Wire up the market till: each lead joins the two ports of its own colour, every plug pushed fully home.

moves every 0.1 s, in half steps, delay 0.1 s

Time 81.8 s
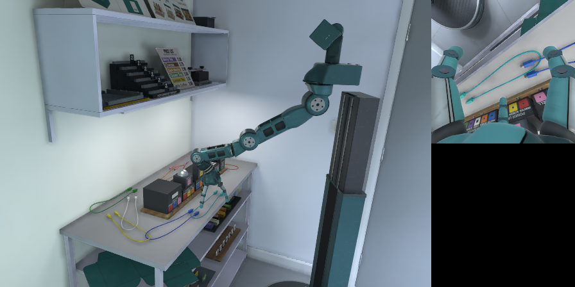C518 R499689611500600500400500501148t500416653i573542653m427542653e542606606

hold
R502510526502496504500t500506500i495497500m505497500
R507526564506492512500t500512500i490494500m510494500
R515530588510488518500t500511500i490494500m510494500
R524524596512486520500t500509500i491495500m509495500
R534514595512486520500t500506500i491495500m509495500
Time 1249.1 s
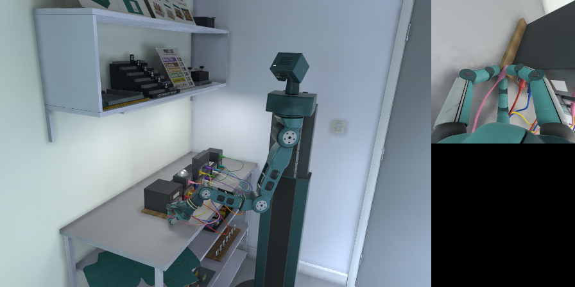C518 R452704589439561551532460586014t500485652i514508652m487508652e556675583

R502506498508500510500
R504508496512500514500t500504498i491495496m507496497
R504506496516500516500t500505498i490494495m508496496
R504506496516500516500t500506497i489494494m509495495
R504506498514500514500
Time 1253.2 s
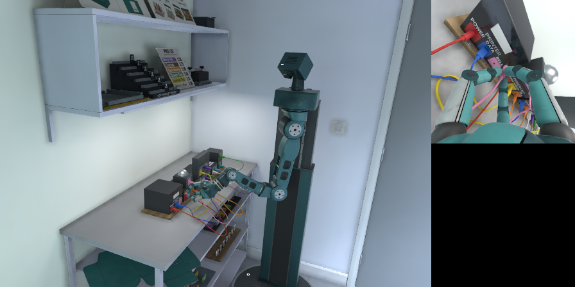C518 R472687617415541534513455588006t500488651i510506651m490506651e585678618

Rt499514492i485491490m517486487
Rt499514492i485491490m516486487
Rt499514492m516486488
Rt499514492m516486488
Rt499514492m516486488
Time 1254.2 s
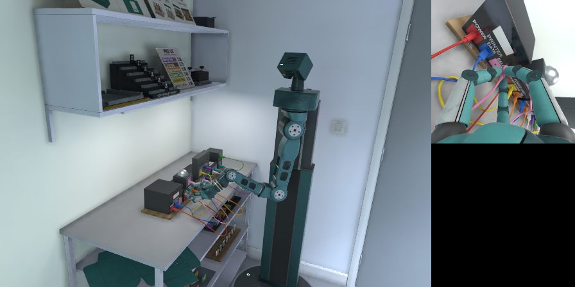C518 R472687616415541534513454588006t500488651i510506651m490506651e585678618

R498536502t499515492i485491491m516485488
R498538502t499515492m516485488
R498540504t499515492m516485488
R498538504t499515491m516485487
R498528502498498502500t499515491m516485487
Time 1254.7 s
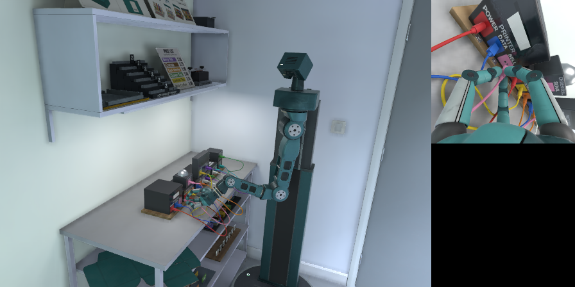C518 R471697617415541534513454588006t500489651i510506651m490506651e587678618

Rt499515491m516485487
R500502500500500500500t499515492i485491491m516485488
Rt500514493i482489488
hold
R496500500502500506500
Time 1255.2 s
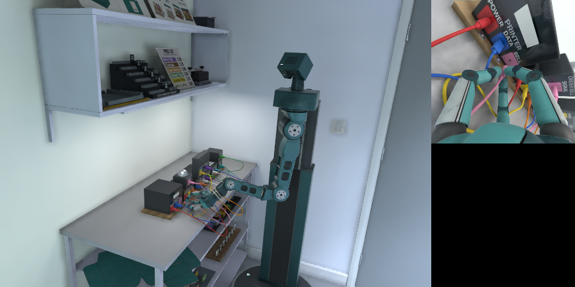C518 R471700617415540533513455588006t500488651i510505651m490506651e587678618

R492502502506500514500
R490502504506500514500
R492500504
R492502504
R492504502
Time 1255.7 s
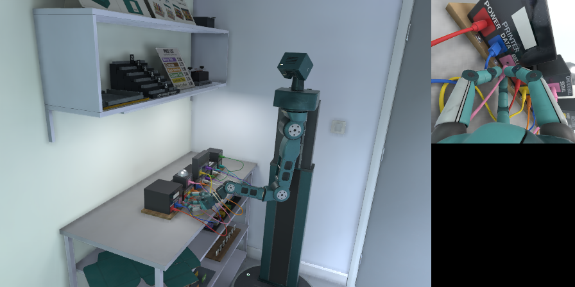C518 R468700618412532534517453587006t500488651i509505651m490506651e588678618

R492502500
R492498498
R492494500t500515491i480489486m520488486
R492494504t500518490i478487484m523487484
R494496508t500520488i476486481m525486481
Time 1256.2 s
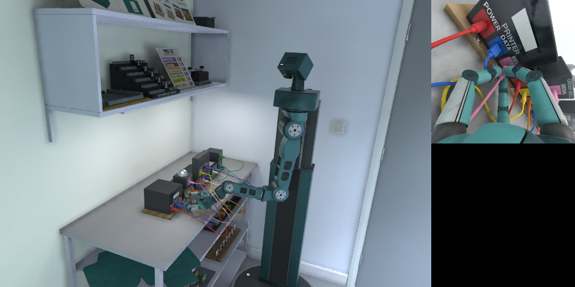C518 R467700618412533534516453587006t500489651i509505651m490506651e586678618

R494500510t500521487i475485480m526485480
R492502506
R488504502
R488504502
R490500504
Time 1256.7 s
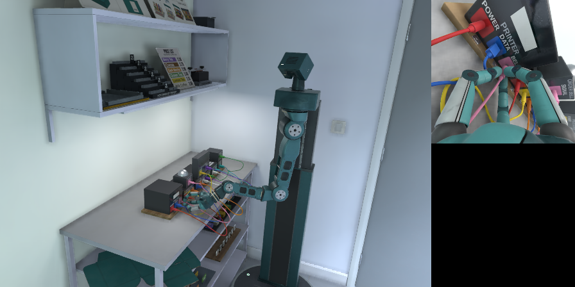C518 R467700619412532534517453587005t500489651i509505651m490506651e586678618

hold
R490500502
hold
R490500504
hold
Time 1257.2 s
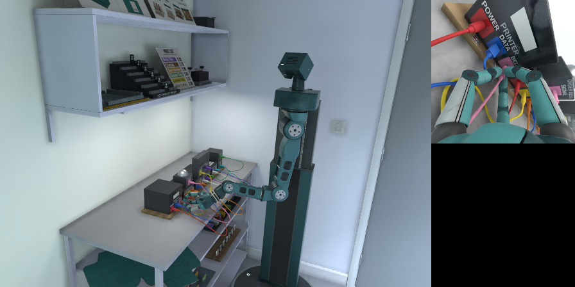C518 R467700619412532534517453587005t500489651i509505651m490506651e586678618

R488500504t500522487i474485479m528484479
R484500506t500522486i473485478m528484478
R484500506
hold
hold
